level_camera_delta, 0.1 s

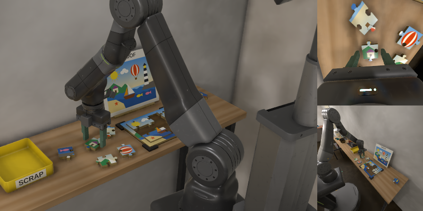R -180 797 1151, 0 100 0, 85 0 -53, 64. Base. Camera 822, 2 49 87, 100 -5 0

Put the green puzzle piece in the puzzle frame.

R500503500 B500500500
